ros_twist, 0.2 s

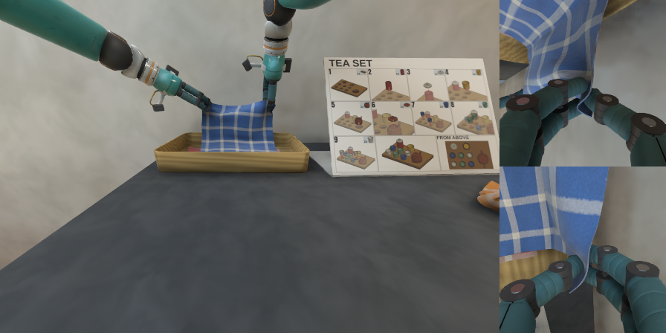R 760 -62 947, 46 1 -89, 89 0 46, 0, tips 0 -7 146, 12 4 147, -12 3 147. L 756 142 949, 52 -69 -50, 80 59 2, 0, tips 0 9 147, 12 -4 147, -12 -4 148. Base. Head 0 23. Camera 192 0 975, 92 0 -39, 0 -100 0

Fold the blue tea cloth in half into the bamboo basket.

right_twist: {linear: {x: -0.001, y: 0.001, z: -0.019}, angular: {x: 0.00, y: 0.04, z: 0.00}}
right_gripper: {position: 0.000}
right_thumb: {thumb_x: 0.000, thumb_y: 0.000, thumb_z: 0.000}
right_index: {index_x: 0.000, index_y: 0.000, index_z: 0.000}
right_middle: {middle_x: 0.000, middle_y: 0.000, middle_z: 0.000}
left_twist: {linear: {x: -0.006, y: -0.004, z: -0.016}, angular: {x: 0.08, y: -0.04, z: -0.12}}
left_gripper: {position: 0.000}
left_thumb: {thumb_x: 0.000, thumb_y: 0.000, thumb_z: 0.000}
left_index: {index_x: 0.000, index_y: 0.000, index_z: 0.000}
left_middle: {middle_x: 0.000, middle_y: 0.000, middle_z: 0.000}
cmd_vel: {linear: {x: 0.000, y: 0.000}, angular: {z: 0.00}}
head: {pan: 0.00, tilt: 0.00}
